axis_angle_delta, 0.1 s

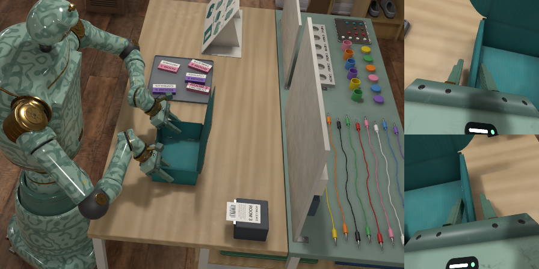R 502 -107 49, 72 -5 -69, -1 -100 6, 37. L 504 140 49, 73 3 -69, 0 -100 -5, 37. Base. Camera 611 -1272 1476, 0 70 -72, 100 7 6

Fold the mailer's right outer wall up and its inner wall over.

right position: 0.0 -0.1 0.0; rotation: -0.81 0.43 -0.40 0.4; gripper: 3.6
left position: 0.0 0.1 0.0; rotation: 0.75 0.61 0.27 0.6; gripper: 3.6
base: 0.0 0.0 0.0
